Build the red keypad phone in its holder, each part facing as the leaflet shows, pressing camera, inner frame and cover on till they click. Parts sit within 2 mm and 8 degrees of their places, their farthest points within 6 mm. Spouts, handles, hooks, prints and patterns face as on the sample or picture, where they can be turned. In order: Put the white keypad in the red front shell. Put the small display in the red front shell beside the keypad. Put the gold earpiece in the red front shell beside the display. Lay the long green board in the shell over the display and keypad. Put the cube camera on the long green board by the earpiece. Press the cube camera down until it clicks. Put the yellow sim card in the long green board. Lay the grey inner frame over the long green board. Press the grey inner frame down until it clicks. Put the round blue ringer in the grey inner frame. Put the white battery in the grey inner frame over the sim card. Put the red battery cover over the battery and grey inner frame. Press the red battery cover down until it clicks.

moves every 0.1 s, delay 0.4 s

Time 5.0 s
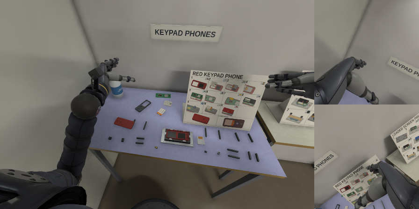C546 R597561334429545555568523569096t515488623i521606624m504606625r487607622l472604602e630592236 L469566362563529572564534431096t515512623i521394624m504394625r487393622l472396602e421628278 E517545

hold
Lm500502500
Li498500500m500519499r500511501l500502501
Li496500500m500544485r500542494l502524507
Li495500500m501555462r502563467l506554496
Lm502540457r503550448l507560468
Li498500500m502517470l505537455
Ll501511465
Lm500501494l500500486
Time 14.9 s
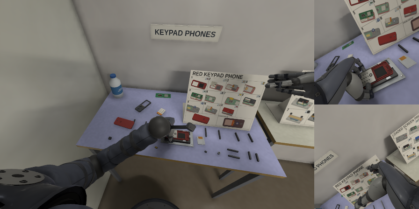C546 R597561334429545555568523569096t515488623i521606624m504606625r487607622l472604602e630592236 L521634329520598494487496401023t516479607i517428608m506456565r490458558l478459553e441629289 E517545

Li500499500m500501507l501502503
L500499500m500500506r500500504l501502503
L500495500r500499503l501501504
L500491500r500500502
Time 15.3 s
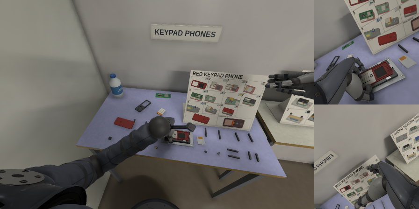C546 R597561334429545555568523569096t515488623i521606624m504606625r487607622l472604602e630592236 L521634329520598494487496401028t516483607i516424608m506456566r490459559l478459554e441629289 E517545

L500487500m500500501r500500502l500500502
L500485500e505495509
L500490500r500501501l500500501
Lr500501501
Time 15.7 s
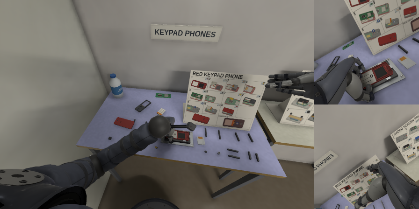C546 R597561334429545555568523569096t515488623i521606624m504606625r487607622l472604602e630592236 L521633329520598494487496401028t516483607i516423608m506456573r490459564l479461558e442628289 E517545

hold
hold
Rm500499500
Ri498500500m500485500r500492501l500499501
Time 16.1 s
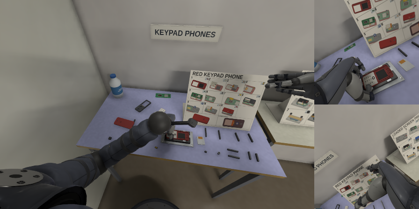C546 R597561334429545555568523569096t515488623i521606624m504606625r487607622l472604602e630592236 L521628329520598494487496401028t516483607i516423608m506456574r490460566l478461560e444627292 E517545

Ri496500500m500453485r500462496l502480507
Ri495500500m501445465r502438471l505448498
Rm502460454r502448450l507438471
Ri498500500m502483465r503475452l505460452
hold
Rl500501483
hold
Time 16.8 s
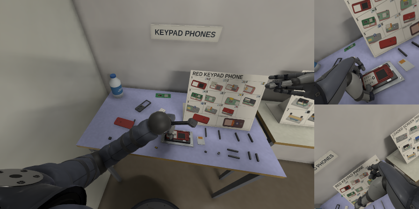C546 R597561334429545555568523569080t515488623i517606624m504560610r487565615l474579609e630592236 L521628329520598494487496401028t516483607i516423608m506456574r490460566l478461560e444627292 E517545

R491491500503498507500t500508501i500492501r500500499l500500498 L500497499
R475475501509493518500t500512501i500489501 L500490499
R462458498513489530500t500513501i500488501 L497480505500501499500
R458445493516486538500t500511497i500487491e474526528 L493471516501502497500
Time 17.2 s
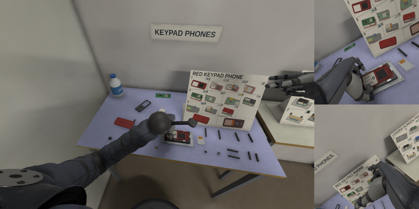C546 R597561334429545555568523569071t515488623i515605624m506543575r490540567l478539562e630592236 L521628329520598494487496401028t516483607i516423608m506456574r490460566l478461560e444627292 E517545

R461436485517483542500t500511490i500486486e467528532 L488471529501504495500
R469431477516480545500t501513483i501488484e462526534 L482480541501506492500
R481429469516477547500i500497493e459522535 L478489549501507491500
R493431462515475547500t500504492i500498496e457518535 L477494552502507490500
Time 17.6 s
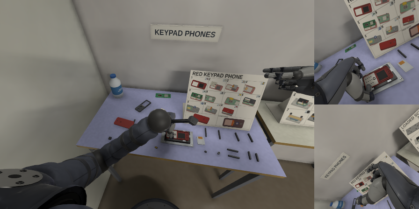C545 R587550334416519551555530578054t515499624i515594625m506543575r490540566l478539560e626597241 L521624330520598494486497401028t516483607i516423608m506456574r490460566l478461560e445626294 E517545

R506437457513473546500t499501500i500499500e455513534 L477495552503506489500
R517443454512470545500t500506500i501493497m500500497r500500498l501501498e455508532 L478496552503506489500
R526453454512468543500t500502500i500499500m500500499r500500499l501500500e467505521 L478496552503506490500
R533463455511465541500t501508497i501494498m500500498r500501498l500501498e483504509 L478496552504506490500
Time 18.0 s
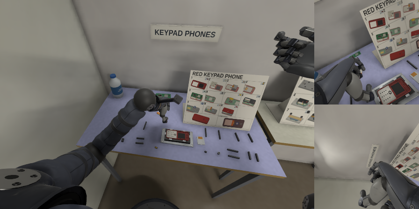C545 R574518323416451522508530595031t517515609i516578609m506543575r490540566l478539560e610608256 L514615346529595493478500402028t516483607i516423608m506456574r490460566l478461560e439621300 E517545

R540473459510462540500t500498499i500503500m500500501r500500501l500500501e490504503 L478497551504506490500
R545482465510460538500e485503507 L479497550504506490500
R546492475509458535500 L481497546504505491500
R544500483509456532500 L484499538503504493500
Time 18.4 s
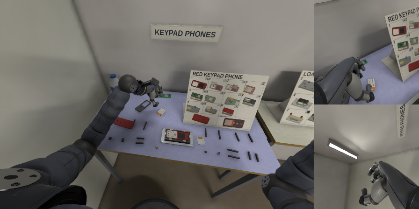C546 R582491302465408482454500589024t516519608i516574607m506543573r490540565l479539559e594612268 L505612369543590493469507405028t516483607i516423608m506456574r490460566l478461560e431617302 E517545

R541505491509455529500 L488500528502503495500
R537510500509453527500 L493499518502502496500
R531513509508452525500 L497499509
R524515517508451523500
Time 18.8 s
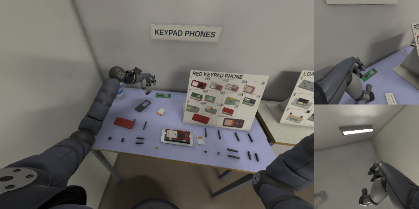C545 R603483287534411470425455548027t516518607i516576607m506543574r490540566l479539560e587613271 L496610391555583493462517409028t516483607i516423608m506456574r490460566l478461560e429612308 E517545

R515516525507450522500
R506516532505449521500e485499503
R497516536504449520500e500505495
R489517539503450520500e513510489
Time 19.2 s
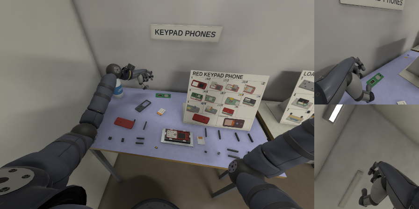C546 R621488288578437502438422489028t516517607i516577607m506543574r490540566l479539560e571611279 L493610399560580492460522411028t516483607i516423608m506456574r490460566l478461560e431608312 E517545

R479518541501449519500e526513484
R469518541499449519500e537513479
R463520538494453517500e547510474
R461524534488461513500e554505469
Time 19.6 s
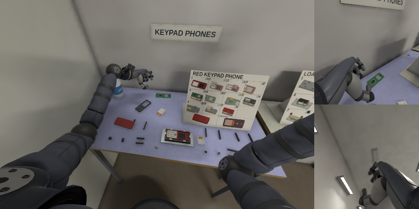C546 R624496303571460558490413453028t516517607i516577607m506543574r490540566l479539560e566611280 L493610399560580493460522411028t516483607i516423608m506456574r490460566l478461560e432608312 E517545

R466532530480473507500e555499468
R475542527472487499500e548494472
R481550524467495492500e542491477
R483555520465496490500e537488481
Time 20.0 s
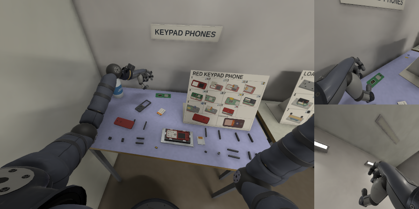C546 R610504322521475595546417468028t516517607i516577607m506543574r490540566l479539560e580616271 L493610399560580493460522411028t516483607i516423608m506456574r490460566l478461560e431608312 E517545

R483557512464495490500
R483559504465494491500
R483559496465493492500
R482559489465491493500
